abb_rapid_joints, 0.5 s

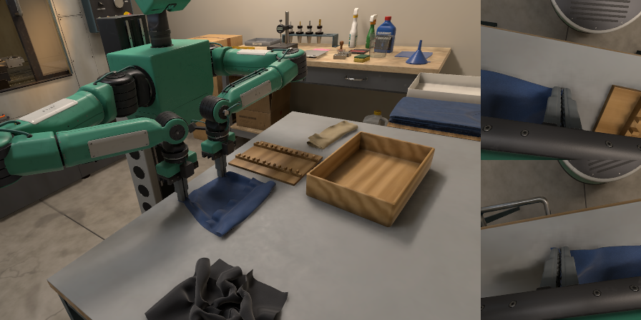R joints 83 82 -91 144 -97 86 -112, 336 -331 14, -1 -1 -100, 11 99 -1, 3. L joints 92 -7 -98 102 90 -81 102, 371 -176 13, 0 -1 -100, 11 99 -1, 3. Torso joints 501. Base. Camera 858 -877 514, -45 76 -48, 87 48 -6
T_ROB_R: MoveAbsJ [83.1,82.2,-91.3,143.7,-97.1,86.5,-112.0], vmax, fine, tool0;
T_ROB_R: g_MoveTo 3.2;
T_ROB_L: MoveAbsJ [92.4,-7.0,-97.5,101.6,90.4,-81.4,102.1], vmax, fine, tool0;
T_ROB_L: g_MoveTo 2.7;
Set_torso [501.0];
Set_base [0.0,0.0,0.0];

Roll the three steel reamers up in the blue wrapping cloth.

T_ROB_R: MoveAbsJ [83.6,82.3,-90.6,143.7,-96.0,87.1,-112.2], vmax, fine, tool0;
T_ROB_R: g_MoveTo 0.0;
T_ROB_L: MoveAbsJ [92.7,-7.0,-97.1,101.4,90.9,-81.8,101.9], vmax, fine, tool0;
T_ROB_L: g_MoveTo 0.5;
Set_base [-0.1,0.2,0.0];
